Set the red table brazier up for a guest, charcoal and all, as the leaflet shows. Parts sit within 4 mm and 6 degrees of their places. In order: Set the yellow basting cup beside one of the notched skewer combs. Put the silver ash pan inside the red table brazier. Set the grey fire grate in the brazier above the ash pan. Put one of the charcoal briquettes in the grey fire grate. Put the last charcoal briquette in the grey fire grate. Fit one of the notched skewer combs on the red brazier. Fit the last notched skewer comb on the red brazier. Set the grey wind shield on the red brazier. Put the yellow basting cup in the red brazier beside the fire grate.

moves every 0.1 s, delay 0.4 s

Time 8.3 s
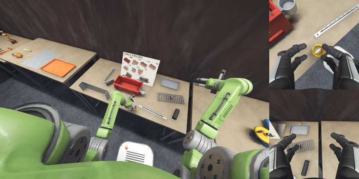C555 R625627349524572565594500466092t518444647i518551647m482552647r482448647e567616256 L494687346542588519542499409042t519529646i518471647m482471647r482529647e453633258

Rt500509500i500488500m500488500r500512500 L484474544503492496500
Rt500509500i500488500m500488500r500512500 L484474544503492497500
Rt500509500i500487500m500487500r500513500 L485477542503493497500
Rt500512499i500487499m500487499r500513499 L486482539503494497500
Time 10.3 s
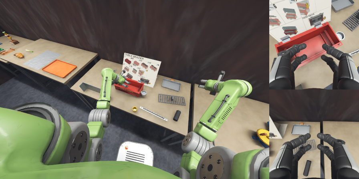C554 R624627349523572566594500466017t518483646i518516646m482517646r482483646e565617257 L480665390545582536562500422043t519530646i518471647m482471647r482529647e451624292

B553531519
B552530518
B549528517
B544525515
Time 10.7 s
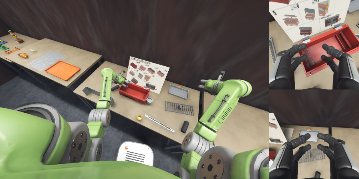C555 R624627348523572565594500466017t518483647i518517646m482517646r482483646e566617254 L480667388545582535562499422043t519530646i518471647m482471647r482529647e452624289

B537521514
B529516511
B520511507
B510506503
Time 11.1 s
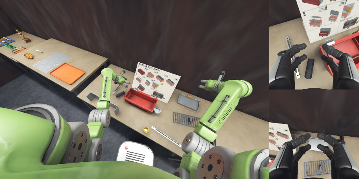C555 R625627347524572565594500466017t518483647i518517646m482517646r482483646e566617253 L480667388545582535562499422043t519530646i518471647m482471647r482529647e452624288

hold
hold
hold
hold
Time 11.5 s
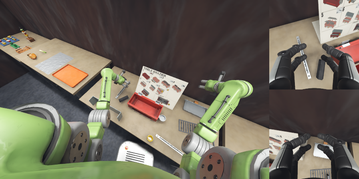C555 R625627347524572565594500466017t518483647i518517646m482517646r482483646e566617251 L480667387545582535562499422043t519530646i518471647m482471647r482529647e452624286

hold
hold
hold
hold
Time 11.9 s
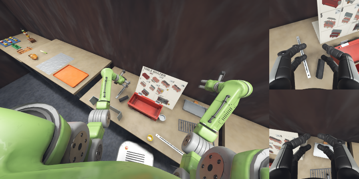C555 R624627348523572566594500466017t518483647i518517646m482517646r482483646e565617255 L480666388545582536562500422043t519530646i518471647m482471647r482529647e452624290

hold
hold
R500509500497501501500
R500521501493502503500
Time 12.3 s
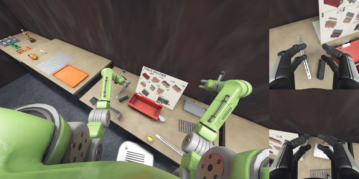C555 R624627348524572565594500466017t518483647i518517646m482517646r482483646e566617253 L480666388545582535562499422043t519530646i518471647m482471647r482529647e452624288

R500535502489503504500
R501544502486504505500
R500551502484504506500
R501552501484505507500
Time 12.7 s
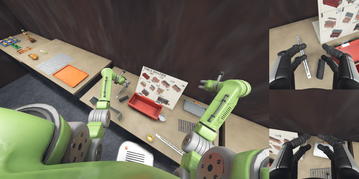C555 R625631348523575562594500465017t518483647i518517646m482517646r482483646e566617255 L480666388545582536562500422043t519530646i518471647m482471647r482529647e452624289

R501553501484505507500
R501552502484505507500
R501552502484504508500
R501553502484504508500
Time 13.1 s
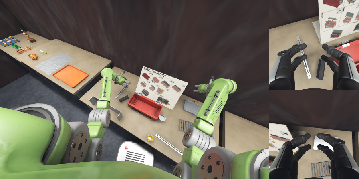C555 R625652349519589542591500459018t518483647i518517646m482517646r482483646e569616261 L480666388545582536562500422043t519530646i518471647m482471647r482529647e452624289

R501552502484505508500
R501549502486505507500
R501538501489503506500
R500527500492502504500
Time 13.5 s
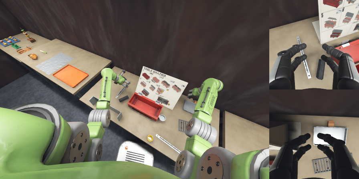C555 R625675349509598519589501454018t518483647i518517646m482517646r482483646e576614273 L480666388545582536562500422043t519530646i518471647m482471647r482529647e452624289

R500512500
R499503499
R499499498501500500500
hold
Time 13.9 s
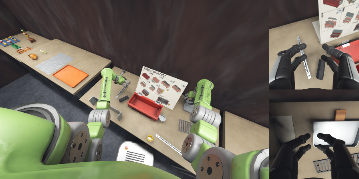C555 R625693349500600501586500449018t518483647i518517646m482517646r482483646e584609286 L480666388545582536562500422043t519530646i518471647m482471647r482529647e452624288

R499500499
R498504499
R497510499
R497516499e502506505 Le500499502
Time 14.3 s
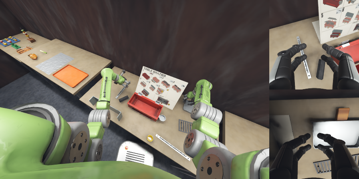C555 R626694349500600500586500449018t518483647i518517646m482517646r482483646e585609287 L480666388545582536562500422043t519530646i518471647m482471647r482529647e452624289

R497519499500500500500
R498518498
R499516498t500503500i500498500m500498500r500502500
R499512499t500505500i500495500m500496500r500504500
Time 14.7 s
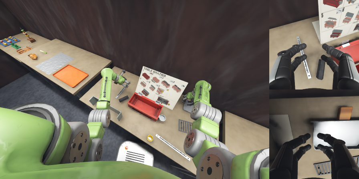C555 R625697349500600500586500449018t518483647i518517646m482517646r482483646e584609287 L480666388545582536562500422043t519530646i518471647m482471647r482529647e452624289

R499507499t500505500m500496500r500504500
R499502499t500505500i500495500m500496500r500504500
Rt500505500i500495500m500495500r500505500
Rt500505500i500495500
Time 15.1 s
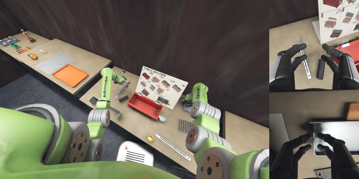C555 R625705349500600500586500449013t518486647i518515647m482515646r482485646e586610290 L480666388545582536562500422043t519530646i518471647m482471647r482529647e452623288

Rt500505500i500495500m500495500r500505500e500505501
Rt500500499i500495500m500495500r500505500
Rt500499499i500500499m500495500r500505500
Rt500509496i500488494m500490495r500510495
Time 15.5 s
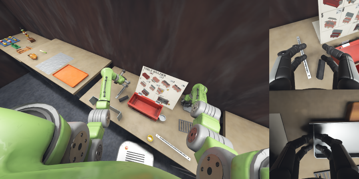C555 R625706349500600500586500449002t518491647i518510647m482511646r482489646e586610290 L480666388545582536562500422043t519530646i518471647m482471647r482529647e452623288

Rt500524488i500470481m500472482r500528482
Rt500533478i500457466m500458466r500542465
Rt500534475i500454461m500456461r500544462
Rm500456462r500543463
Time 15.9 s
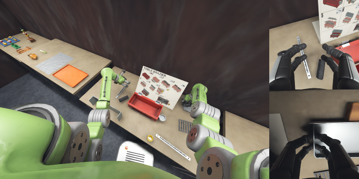C555 R625706349500600500586500449000t518492646i518508647m482507647r482492647e586611290 L480666388545582536562500422043t519530646i518471647m482471647r482529647e452623289

R498498498t500533476
Rm500457463
hold
hold
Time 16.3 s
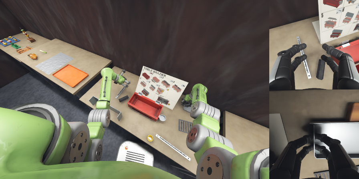C555 R625706349500600500586500449000t518495646i518507646m482506645r482494645e586611290 L480666388545582536562500422043t519530646i518471647m482471647r482529647e452623288

R499497497500498500500
R498496494500495500500e497506494
R497496489500490500500e494512488
R496498485500486500500e493515485
R495499483500484500500
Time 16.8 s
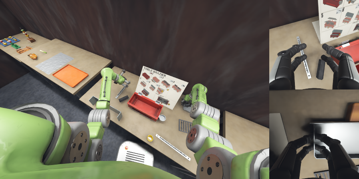C555 R624706349500600500586500449000t518495646i518507646m482506645r482494645e585612289 L480666388545582536562500422043t519530646i518471647m482471647r482529647e452623288

R496498483500483500500
R497498484500483500500
R498499484500483500500
R499499484499483500500
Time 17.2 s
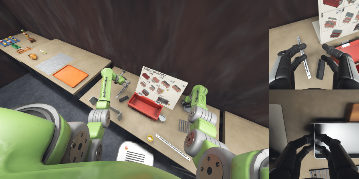C555 R623706345500600500593500463000t518495645i518507646m482506645r482494645e582619283 L480667388545582535562500422043t519530646i518471647m482471647r482529647e452624288

R500499483500483500500
R501498483500483500500
R502499483500483500500
R503499484500483500500
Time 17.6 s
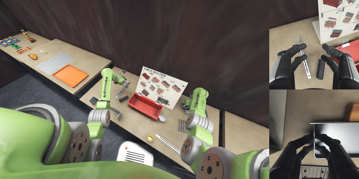C555 R622706338500600500599500487000t518495645i518507646m482506645r482494645e579623276 L480667388545582536562500422043t519530646i518471647m482471647r482529647e452624289

R503499484500483500500
R504499485499483500500
R505499485499483500500
R506499486500483500500
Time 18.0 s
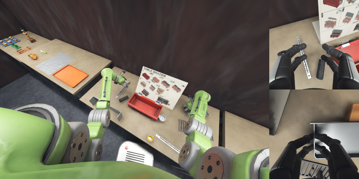C555 R623706332500600501599500512000t518495645i518507646m482506645r482494645e577626271 L480666388545582536562500422043t519530646i518471647m482471647r482529647e452624289

R507499486500483500500
R507499486500483500500
R508499486500483500500
R509499487500483500500
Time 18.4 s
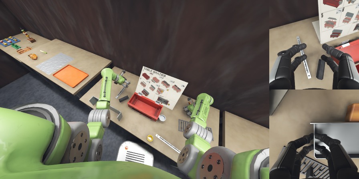C555 R625706326499600500593501536000t518495645i518507646m482506645r482494645e577628267 L480667388545582536562500422043t519530646i518471647m482471647r482529647e452624289

R510498489500483499500
R510498489500483499500
R510499489500484500500
R511499490500484500500
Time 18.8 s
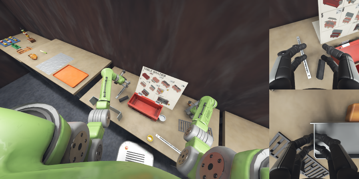C555 R629706320499600500582501557000t518495645i518507646m482506645r482494645e578629264 L480667388545582536562500422043t519530646i518471647m482471647r482529647e452624289

R512499492500484500500
R512499492500484500500
R511499492500484501500t500532478i500454461
R508499494500488501500
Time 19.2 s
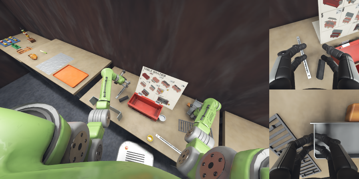C555 R633706316499600500568500573000t518495645i518507646m482506645r482494645e579630263 L480667388545582536562500422043t519530646i518471647m482471647r482529647e452624289

R505500496500492500500
R502500498
hold
hold
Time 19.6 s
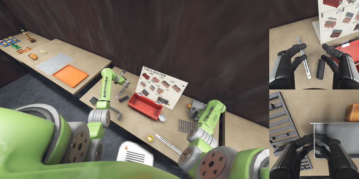C555 R638706313499600500549500587000t518495646i518507646m482506645r482494645e582629263 L480667388545582536562500422043t519530646i518471647m482471647r482529647e452624289

hold
hold
hold
R499499500
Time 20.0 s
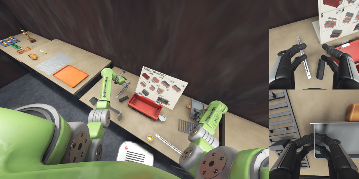C555 R639707312498600500543500590000t518495646i518507646m482506645r482494645e583629263 L480667388545582536562500422043t519530646i518471647m482471647r482529647e452624289

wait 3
R499500499t500518491i500473484m500474485r500525485
Rt500499500i500499500m500499500r500501500
Ri500501500m500501500r500499500
R499500499t500499500i500501500m500501500r500499500
Rt500499499i500501499m500501499r500499499
R499499499t500498499i500502499m500502499r500499499
R499494499t500491500i500508500m500509500r500492500
R500488499501500500500t500496500i500504500m500504500r500496500
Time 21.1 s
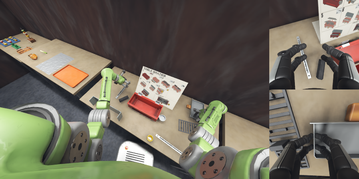C555 R639707313498600500543500590001t518492646i518509647m482509646r482492646e583629263 L480667388545582536562500422043t519530646i518471647m482471647r482529647e452624289

R500484500501502500500t500495501i500505501m500505501r500494501
R499484500501506500500
R498488500501511499500
R497493501502515498500t500499500
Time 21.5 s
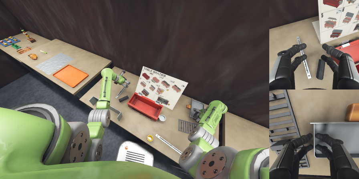C555 R639705313498600501543500590012t518486646i518514646m482514646r482487646e582629262 L480667388545582536562500422043t519530646i518471647m482471647r482529647e452624289

R496496503503517498500t500499500i500501500m500501500
R496496505503518498500
R495496506502518498500
R495495507502518498500
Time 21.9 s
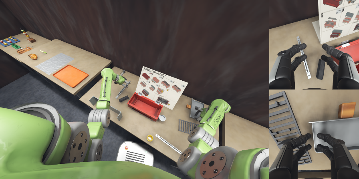C555 R639700313500600502553498585016t518484647i518516647m482516646r482484646e582628262 L480666388545582536562500422043t519530646i518471647m482471647r482529647e452624289

R494494508502519497500
R494494510502519497500
R493494510502519497500
R494494509502518497500
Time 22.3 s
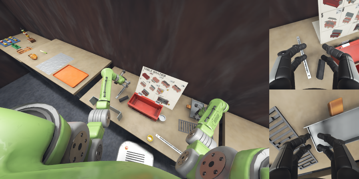C555 R638699316504600505573494568018t518483647i518517647m482517646r482484646e579629261 L480667388545582536562500422043t519530646i518471647m482471647r482529647e452624289

R494494509502518497500
R494494509501518497500
R493494510501519497500
R494494510501519497500e497499507
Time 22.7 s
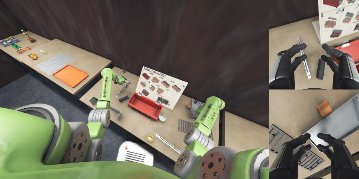C555 R635696320510599506590488543018t518483647i518517647m482517646r482484646e575629261 L480667388545582536562500422043t519530646i518471647m482471647r482529647e452624289

R494495509500519497500e497499508
R494494510500519496500e498497510
R494494510500519496500e498496511
R494494510500518497500
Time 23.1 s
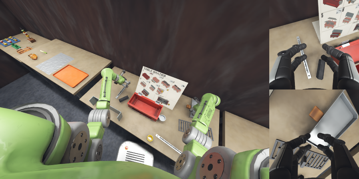C555 R633694325516599504597484517018t518483647i518517647m482517646r482484646e574628263 L480666388545582536562500422043t519530646i518471647m482471647r482529647e452624289

R494496509500518497500
R495498508499519497500
R496502505499518497500
R497504504499517497500
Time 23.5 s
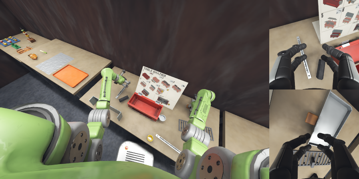C555 R631692329521598498597479490018t518483647i518517647m482517646r482484646e573626267 L480666388545582536562500422043t519530646i518471647m482471647r482529647e452624289

R497505502499513498500
R498503502500510498500
hold
R499501499
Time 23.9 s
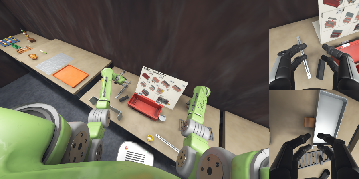C555 R630693332524597491590474466018t518483647i518517647m482517646r482484646e574624272 L480666388545582536562500422043t519530646i518471647m482471647r482529647e452623289

R500500499500500500500
hold
hold
R501504498
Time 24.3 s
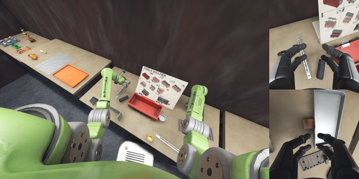C555 R629694332525596488586473458018t518483647i518517647m482517646r482484646e574623274 L480666388545582536562500422043t519530646i518471647m482471647r482529647e452623289

R502510497
R504516496500501500500
R505519496
R505518496
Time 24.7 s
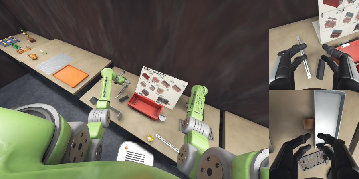C555 R630694332525596488586473458018t518483647i518517647m482517646r482484646e574623274 L480666388545582536562500422043t519530646i518471647m482471647r482529647e452623289

R504516497t500503500i500497500m500498500r500502500
R502511498t500505500i500494500m500495500r500504500
R501507498t500505500r500504500
R500503498t500505500i500494500m500495500r500504500
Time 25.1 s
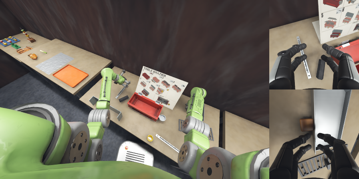C555 R632702331524596487586473457018t518483647i518517647m482517646r482484646e576624275 L480666388545582536562500422043t519530646i518471647m482471647r482529647e452623289

Rt500505500i500494500m500495500r500504500
Rt500505500i500494500m500495500r500504500
Rt500501500i500495500m500495500r500505500
Rt500499499i500499499m500495500r500505500
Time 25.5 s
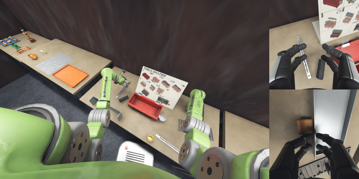C555 R633706330524596488586473457006t518489647i518511647m482512647r482488646e576625276 L480666388545582536562500422043t519530646i518471647m482471647r482529647e452623289

Rt500503499i500496498m500498499r500501499
Rt500517492i500477488m500480489r500520489
Rt500529483i500461472m500463473r500537474
R500498499t500535475i500453458m500454460r500545462
